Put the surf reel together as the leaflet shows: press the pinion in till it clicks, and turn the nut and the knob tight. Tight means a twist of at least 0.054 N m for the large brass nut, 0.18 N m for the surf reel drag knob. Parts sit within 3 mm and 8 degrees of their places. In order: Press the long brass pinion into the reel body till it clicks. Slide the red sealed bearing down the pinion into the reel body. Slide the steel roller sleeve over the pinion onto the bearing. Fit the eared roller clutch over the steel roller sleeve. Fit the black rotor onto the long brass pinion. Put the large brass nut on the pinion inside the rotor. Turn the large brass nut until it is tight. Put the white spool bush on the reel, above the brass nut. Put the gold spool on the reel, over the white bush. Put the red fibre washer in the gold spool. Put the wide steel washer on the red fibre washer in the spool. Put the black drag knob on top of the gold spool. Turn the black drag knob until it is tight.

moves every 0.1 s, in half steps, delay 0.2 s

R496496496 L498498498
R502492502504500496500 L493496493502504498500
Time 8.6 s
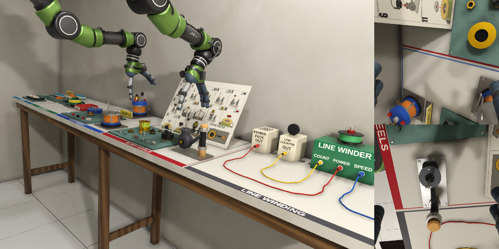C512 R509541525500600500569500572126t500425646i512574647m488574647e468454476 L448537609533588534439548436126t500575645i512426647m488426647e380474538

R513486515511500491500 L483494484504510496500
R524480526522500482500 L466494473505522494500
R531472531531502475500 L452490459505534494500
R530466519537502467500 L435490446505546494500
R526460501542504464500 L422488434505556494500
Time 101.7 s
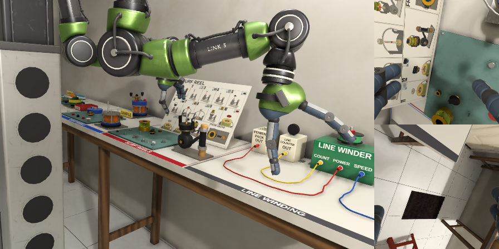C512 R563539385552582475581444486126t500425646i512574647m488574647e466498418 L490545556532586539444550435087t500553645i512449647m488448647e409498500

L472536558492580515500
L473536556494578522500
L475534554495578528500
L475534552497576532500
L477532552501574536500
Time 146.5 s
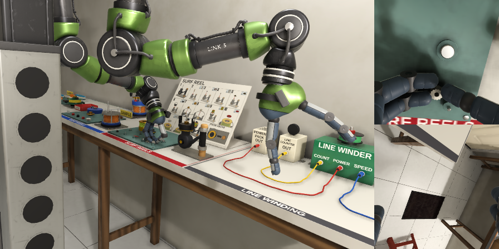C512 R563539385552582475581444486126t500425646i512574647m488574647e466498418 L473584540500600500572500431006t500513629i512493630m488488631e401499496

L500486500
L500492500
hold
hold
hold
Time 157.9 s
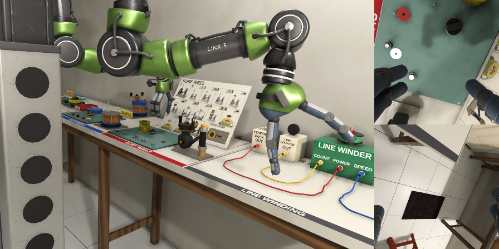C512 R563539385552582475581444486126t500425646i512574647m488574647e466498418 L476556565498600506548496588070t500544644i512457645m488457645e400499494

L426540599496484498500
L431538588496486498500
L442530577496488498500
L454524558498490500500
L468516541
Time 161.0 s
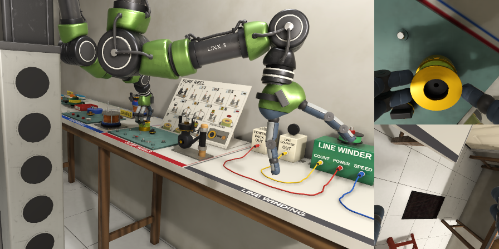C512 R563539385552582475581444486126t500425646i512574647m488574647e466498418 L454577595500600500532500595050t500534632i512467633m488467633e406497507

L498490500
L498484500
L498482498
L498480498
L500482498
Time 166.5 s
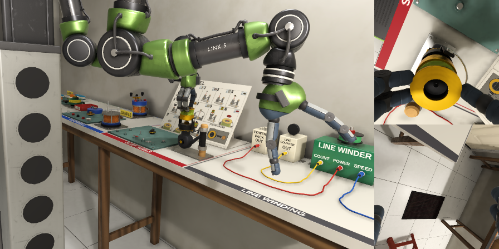C512 R563539385552582475581444486126t500425646i512574647m488574647e466498418 L504547526500600500535500594049t500534632i512468633m488468632e413497494

hold
L498502500
hold
hold
hold
hold
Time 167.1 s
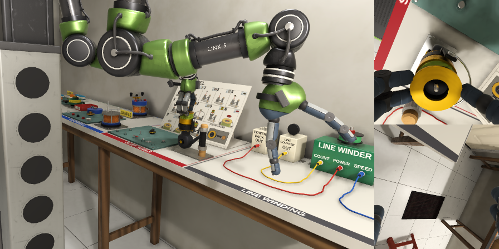C512 R563539385552582475581444486126t500425646i512574647m488574647e466498418 L504550526500600500535500594049t500534632i512468633m488468632e413497494

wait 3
L498496500
L498494500t500485494i500511497m500511497
L498492500t500475487i500519493m500519493
L498488500t500471484i500523491m500523491
L496476500
L496464500t500473485i500524490m500524490
L490458503
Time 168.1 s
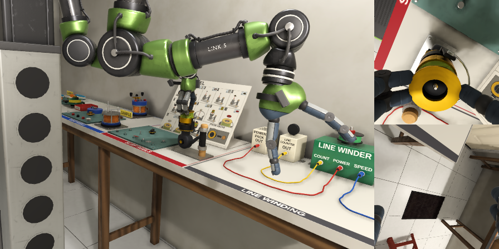C512 R563539385552582475581444486126t500425646i512574647m488574647e466498418 L504549527500600500535500594046t500531630i512468632m488468632e413497494

L481460510498500502500
L464478521496500504500
L449500531494502503500
L432528540489502505500
L421546547487502505500
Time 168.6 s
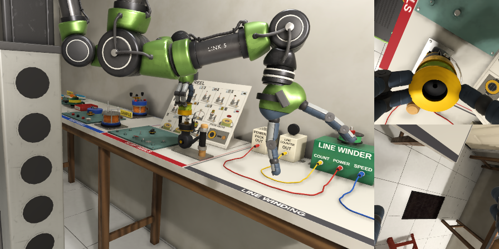C512 R563539385552582475581444486126t500425646i512574647m488574647e466498418 L501542529499600498535502594046t500531630i512468632m488468632e412498495

L413560552487502507500
L408564555487502507500t500477488i500522490m500520491
L406566557487504507500
L406566557487504507500
L406566555487504507500
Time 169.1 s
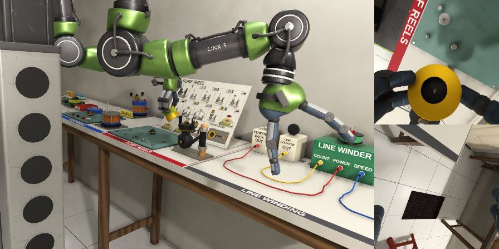C512 R563539385552582475581444486126t500425646i512574647m488574647e466498418 L484553539495599489536512592040t500528628i512469632m488471631e402499494

L406566555489502509500t500478489i500522489
L408566555489502509500
L412564554489502507500
L421556547489502507500
L434546540491502505500
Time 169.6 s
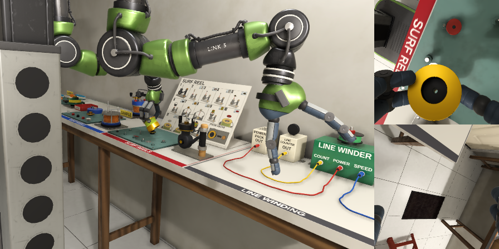C512 R563539385552582475581444486126t500425646i512574647m488574647e466498418 L463568552488597479537524590040t500528628i512469632m488471631e398499492

L449534531493502505500
L464524521
L479514512
Lt500479491i500523489
hold
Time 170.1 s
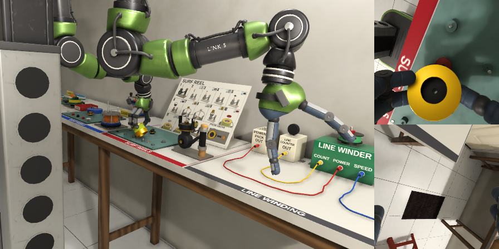C512 R563539385552582475581444486126t500425646i512574647m488574647e466498418 L452576559485595473537530588040t500527628i512469632m488470631e399499494

hold
hold
L496496500
L496486498t500480492i500524488
L496474498
L498466498
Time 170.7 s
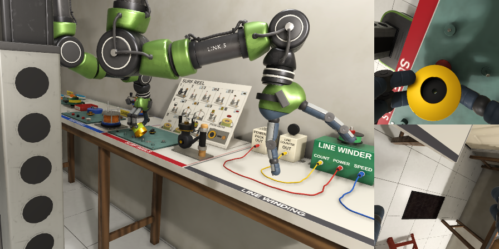C512 R563539385552582475581444486126t500425646i512574647m488574647e466498418 L451576560485595473538530588040t500528628i512469632m488470630e399499494

L500464498
L500470498
L500480498
hold
hold
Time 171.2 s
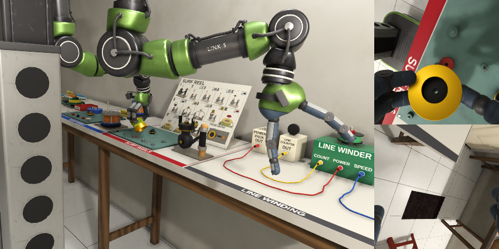C512 R563539385552582475581444486126t500425646i512574647m488574647e466498418 L451570559485595474537530588041t500528629i512470632m488471630e398499493

Lt500478490i500523487
hold
L498496500
L498484502500500502500
L499474506502502504500
L500472518507506511500
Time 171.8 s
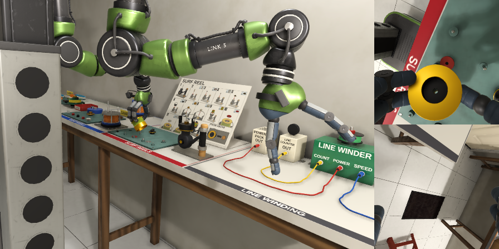C512 R563539385552582475581444486126t500425646i512574647m488574647e466498418 L451569560485595474537530588041t500528629i512470632m488471630e398499493

L503478532512512517500
L504488547518518524500
L503498555521522528500
L505502557525524531500
L504504559527524531500
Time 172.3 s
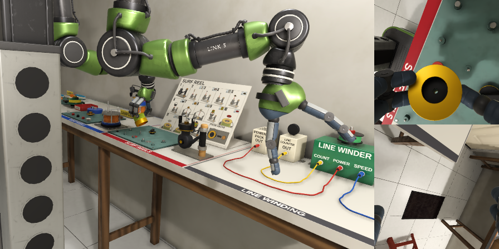C512 R563539385552582475581444486126t500425646i512574647m488574647e466498418 L451565566472594482541528587041t500528629i512470632m488471630e401499496

L505504557527524531500t500479491i500523486
L504504559527524531500
L503504557527524529500
L502504558529524529500
L503508557530524527500
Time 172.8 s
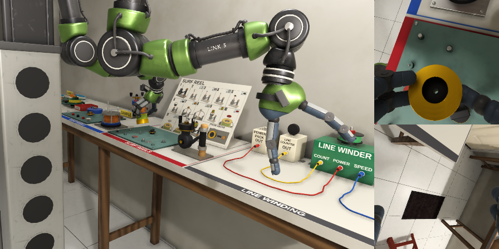C512 R563539385552582475581444486126t500425646i512574647m488574647e466498418 L452566580450586507550522584041t500529629i512470632m488471630e408498502

L503516553528522525500
L502530540522518518500
L501542528517514514500
L498544516
L497540508
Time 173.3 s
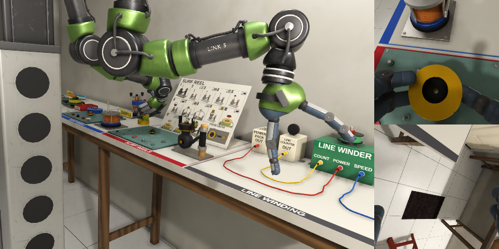C512 R563539385552582475581444486126t500425646i512574647m488574647e466498418 L452569591438572532559516579041t500529629i512470632m488471630e414496507

L498524502
hold
hold
Lt500478491i500523485
hold
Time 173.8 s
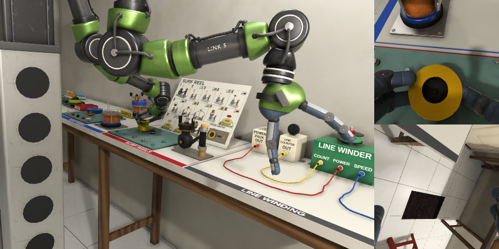C512 R563539385552582475581444486126t500425646i512574647m488574647e466498418 L452576593437569536561516578041t500529629i512470632m488471630e418495510

hold
L498502500502496498500t500479492i500522486m500518493
L500504500502494498500t500481493i500521487m500516494
L500506500t500482494i500520488m500515495
L500506500500500498500t500483494i500519488m500514495
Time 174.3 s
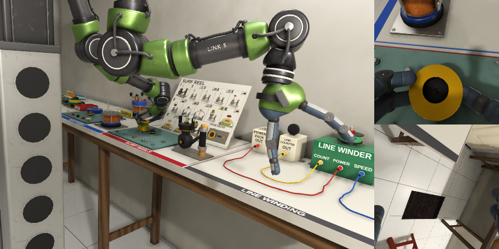C512 R563539385552582475581444486126t500425646i512574647m488574647e466498418 L452576593437569535560515578041t500529630i512470632m488472630e418495510

L498508498498504498500t500483495i500518489m500513496
L496508498498506498500t500484495m500512496
Li500517489
hold
Lt500485495m500511497
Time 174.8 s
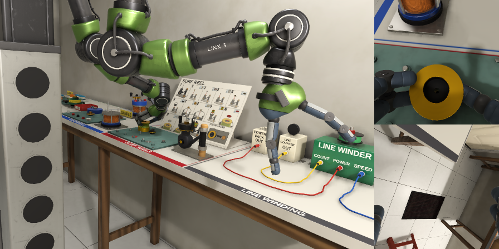C512 R563539385552582475581444486126t500425646i512574647m488574647e466498418 L453577593438570536561514578041t500530631i512471632m488472630e418494510

Li500516490
hold
Lt500488497i500513493m500508498
Lt500496499i500505498m500503500
Lt500501500i500499500m500499500
Lt500502500i500498500m500498500
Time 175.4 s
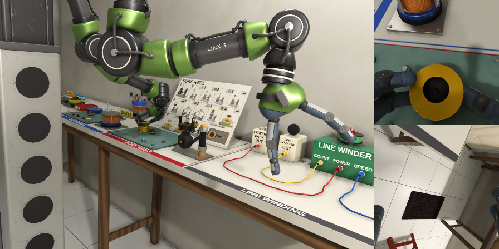C512 R563539385552582475581444486126t500425646i512574647m488574647e466498418 L453577593439571536562514578042t500530631i512470631m488472630e418494510

Lt500503500i500496501m500497501
Lt500504502i500495504m500496503
L498502498t500512513i500487515m500488514
Lt500511514i500484516m500490514
Li500492510
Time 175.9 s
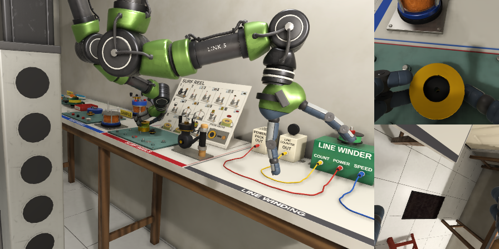C512 R563539385552582475581444486126t500425646i512574647m488574647e466498418 L452578593439570536562514577052t500535632i512465634m488467632e418494510

Lt500503504i500500502m500496505
hold
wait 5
L498498500498500498500
L498496500495498491500
L498492500492496483500
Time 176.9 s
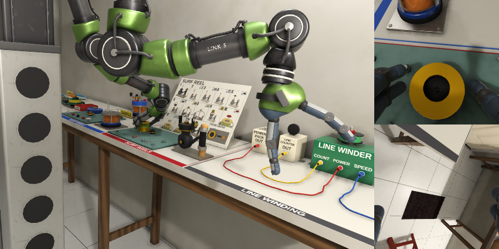C512 R563539385552582475581444486126t500425646i512574647m488574647e466498418 L453578593439570536562514577074t500546646i512455647m488455647e418494510

L498490498486492475500
L496488498483490468500
L496486500481488464500
L498486500482488462500
L498486500482486460500
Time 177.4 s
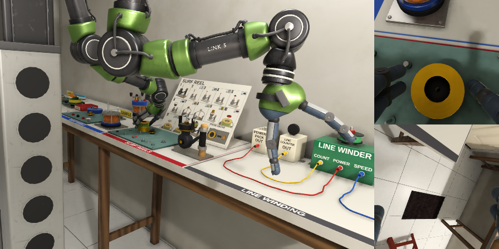C512 R563539385552582475581444486126t500425646i512574647m488574647e466498418 L453577593447580528560512579074t500546646i512455647m488455647e414496508

L498486498482486460500
L498488498486488462500
L500490498489490471500
hold
hold
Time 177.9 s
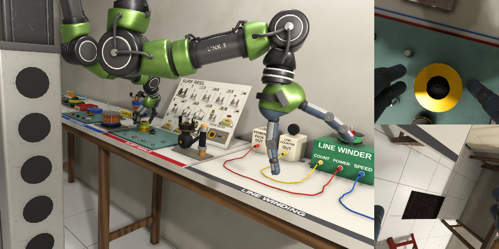C512 R563539385552582475581444486126t500425646i512574647m488574647e466498418 L453574593471595512555506583074t500546646i512455647m488455647e408497506

hold
hold
L500498500500494496500t500497500i500502500m500502500
L498500500499488492500t500488499i500509499m500509499
L498500500497484488500t500495500i500504500m500504500
L498502500495482485500t500502499i500499499m500499499
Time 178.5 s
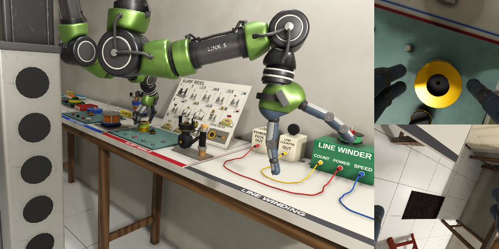C512 R563539385552582475581444486126t500425646i512574647m488574647e466498418 L453574592478597508553505585074t500546646i512455647m488455647e407497505

L498500500496482483500
L498500502496482483500
L498500502498482484500
L498500500497480486500
L498502500497482486500
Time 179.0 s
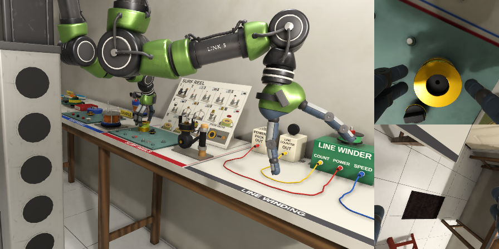C512 R563539385552582475581444486126t500425646i512574647m488574647e466498418 L454574592488599503542502591069t500544645i512457646m488457646e406497505

L498502500497482486500
L498506500499486488500
L498510498
L498510498500496496500
hold
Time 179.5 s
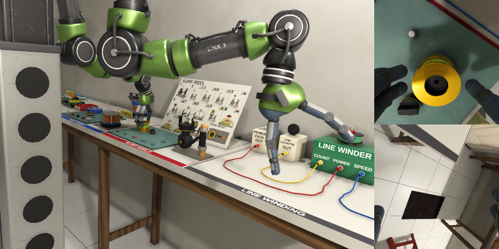C512 R563539385552582475581444486126t500425646i512574647m488574647e466498418 L454575593498600500529500596070t500544644i512457645m488457646e405498505

hold
hold
Lt500496494i500504494m500504494
Lt500495493i500505493m500505493
Lt500495493i500505493m500504493
Lt500496493i500504493m500504493
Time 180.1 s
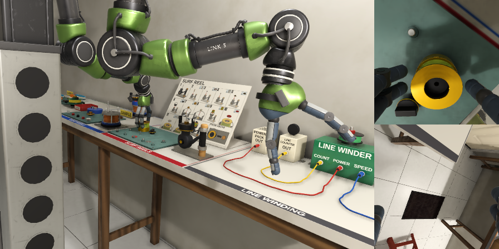C512 R563539385552582475581444486126t500425646i512574647m488574647e466498418 L454576593500600500527500596067t500543643i512458644m488458644e405498505

Lt500495493i500504493m500504493
Lt500495494i500504494m500505494
Lt500495496i500505496m500505496
L498498500t500499500i500501500m500501500
Lt500497500i500502501m500501501
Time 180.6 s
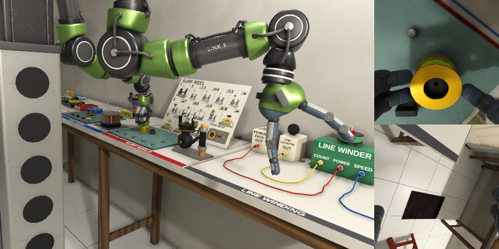C512 R563539385552582475581444486126t500425646i512574647m488574647e466498418 L454576593500600500527500596051t500535632i512466633m488466633e405498505

Lt500493499i500505500m500504500
Lt500491498i500507499m500506499
L498494498i500507498
L498490498
L498484498
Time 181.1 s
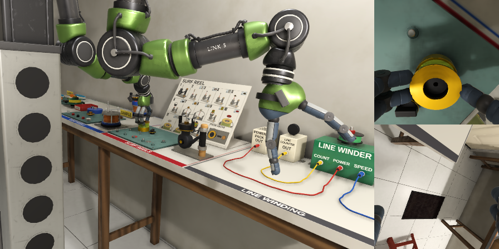C512 R563539385552582475581444486126t500425646i512574647m488574647e466498418 L454576593500600500527500596049t500533632i512467633m488467633e405498505

L500482500
L500480500
L498484500
L498488500
hold
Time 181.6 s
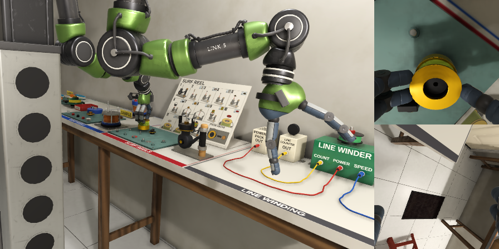C512 R563539385552582475581444486126t500425646i512574647m488574647e466498418 L454574593500600500527500596049t500533632i512467633m488468633e404498504

hold
hold
L508490485
L515482469500502500500
L527470446
L535460431500504500500
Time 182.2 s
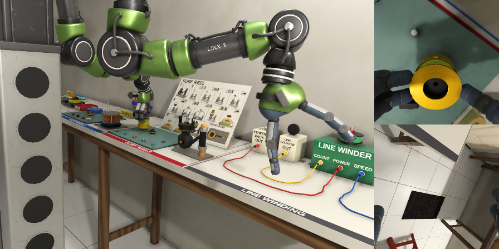C512 R563539385552582475581444486126t500425646i512574647m488574647e466498418 L454572593500600500527500596049t500533632i512467633m488468633e404498503

L546452414
L552446402498504500500
L556442395498504500500
L557440393498504500500
L559440393498504500500
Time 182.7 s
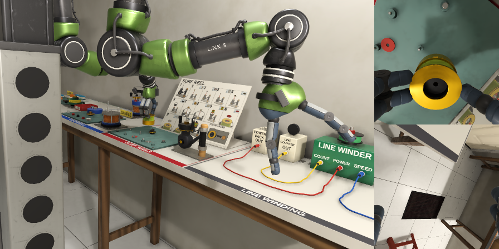C512 R563539385552582475581444486126t500425646i512574647m488574647e466498418 L462564577500600501529499596049t500533632i512467633m488468633e400499495

L558440395498504500500
L554444399496504500500
L549448406496504500500
L542458422498504500500
L534470437
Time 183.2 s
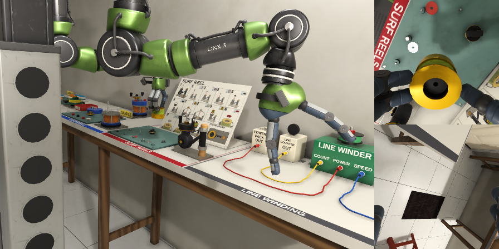C512 R563539385552582475581444486126t500425646i512574647m488574647e466498418 L475551554500600500532500595049t500533632i512467633m488468633e396499491

L522492458
L510510475
L503516488
hold
hold
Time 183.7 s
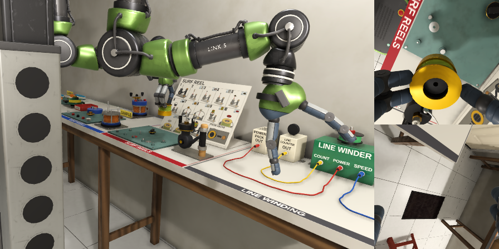C512 R563539385552582475581444486126t500425646i512574647m488574647e466498418 L482546542500600500534500594049t500533632i512467633m488468633e397499491

hold
L498482500
L500468498
L513454489
L528452479
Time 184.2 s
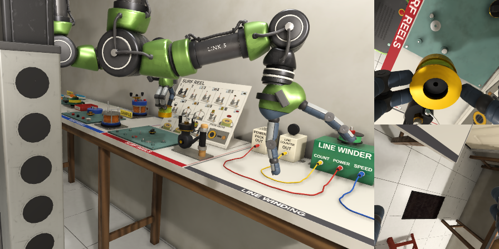C512 R563539385552582475581444486126t500425646i512574647m488574647e466498418 L482547541500600499534501594049t500533632i512467633m488468633e397499492

L552454465
L571460455
L577466447
L575472449
L563480456
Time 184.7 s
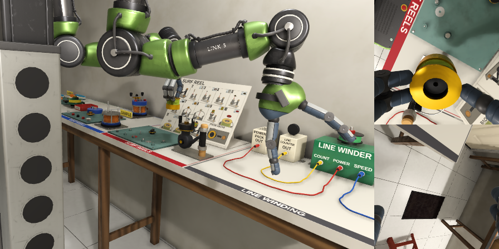C512 R563539385552582475581444486126t500425646i512574647m488574647e466498418 L492537535500600499534501594049t500533632i512467633m488468633e403499494

L550490465498502498500
L530506477
L515516489
L502516496
hold
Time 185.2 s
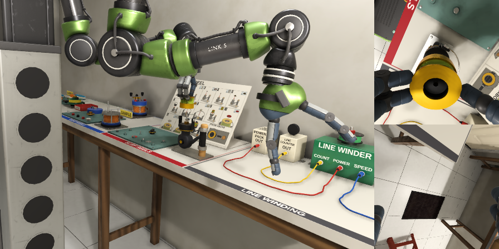C512 R563539385552582475581444486126t500425646i512574647m488574647e466498418 L504535527500600499535501594049t500533632i512467633m488468633e414497495

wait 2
L498498500
L498500500
L498510500
L498520500500500498500
L496526500
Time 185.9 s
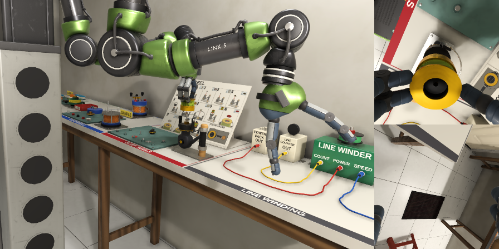C512 R563539385552582475581444486126t500425646i512574647m488574647e466498418 L505537526500600499535501594049t500533632i512467633m488468633e415497495

L496526500
L498520500
L498514500
hold
hold
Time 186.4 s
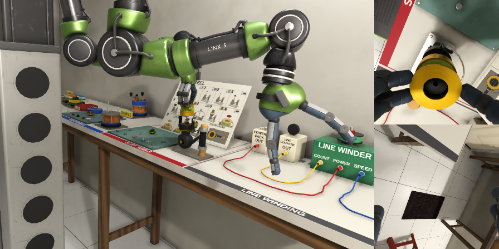C512 R563539385552582475581444486126t500425646i512574647m488574647e466498418 L505542526501600499535501594049t500533632i512467633m488468633e413497495

L498500500
hold
hold
L498510500
L498524500
L496530500
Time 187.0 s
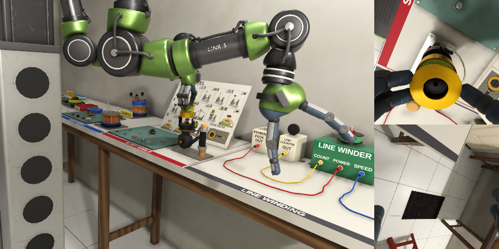C512 R563539385552582475581444486126t500425646i512574647m488574647e466498418 L505543526501600499535501594049t500533632i512467633m488468633e413497495

L496528500
L498520500
L498514500
L498508500
hold
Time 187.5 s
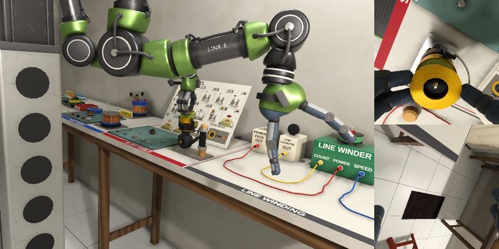C512 R563539385552582475581444486126t500425646i512574647m488574647e466498418 L505549527501600499535501594049t500533632i512467633m488468633e413497494

hold
L498498500t500495499i500505499m500504499
L498494500t500498500i500502500m500502500
L498492500t500501501i500499501m500499501
L498488500t500502503i500498503m500498503
L498476500t500503505i500497505m500497505
L496460500500498500500t500503506i500497506m500496506
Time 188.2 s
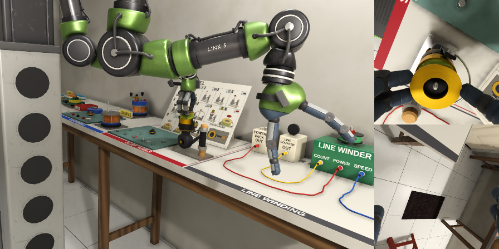C512 R563539385552582475581444486126t500425646i512574647m488574647e466498418 L505549527501600499535501594050t500534632i512466633m488467633e413497494

L494440501500496500500
L487428505500490500500t500502502i500499502
L479436512502478500500
L466458519502466500500t500501500i500499500m500499500
L453490526500450500500t500501500
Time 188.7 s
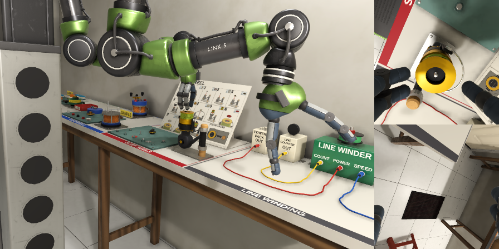C512 R563539385552582475581444486126t500425646i512574647m488574647e466498418 L504540527501600499532501595059t500538639i512462640m488462640e414497495

L441514532500438502500
L434536538502428502500
L428550539502422502500
L426560541502420502500
L426562541502418502500
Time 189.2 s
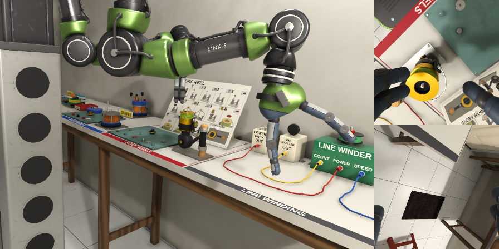C512 R563539385552582475581444486126t500425646i512574647m488574647e466498418 L495538533501600500495500600061t500540639i512461640m488461640e412498495

L428562543502420502500
L426562543502420500500
L426562543500420500500
L426562541498418498500
L426562541496418496500
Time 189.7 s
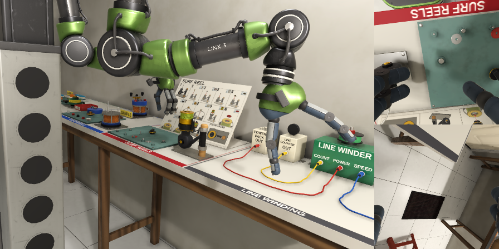C512 R563539385552582475581444486126t500425646i512574647m488574647e466498418 L479551542500600501439499579061t500540639i512461640m488461640e409498496

L426562541497420494500
L426562541497420494500
L426560541499420494500
L430558539498424498500
L436554536500430500500
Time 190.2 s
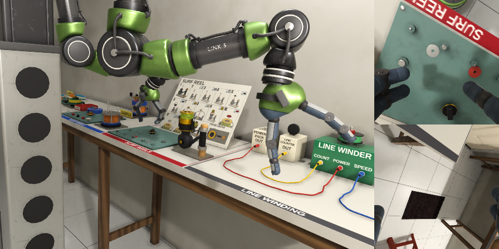C512 R563539385552582475581444486126t500425646i512574647m488574647e466498418 L463565551503600499404503529061t500540639i512461640m488461640e407498498

L447548529500442504500
L457542524499454506500
L474538516499470510500
L485534509497482514500
L494524503
